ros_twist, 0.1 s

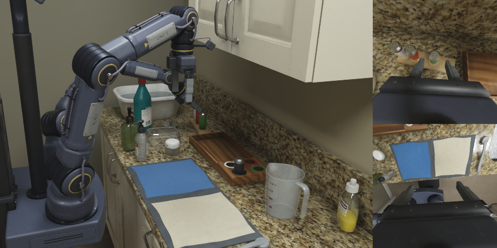R 413 -167 379, 0 0 -100, 0 -100 0, 110. L 706 418 119, 67 0 -74, 0 -100 0, 54. Base. Camera 3 -1282 717, 34 88 -35, 94 -35 2

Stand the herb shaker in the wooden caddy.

right_twist: {linear: {x: 0.004, y: 0.003, z: -0.001}, angular: {x: 0.00, y: 0.00, z: 0.00}}
right_gripper: {position: 0.110}
left_twist: {linear: {x: 0.079, y: -0.001, z: -0.103}, angular: {x: 0.01, y: 0.05, z: 0.04}}
left_gripper: {position: 0.054}
cmd_vel: {linear: {x: 0.000, y: 0.000}, angular: {z: 0.00}}
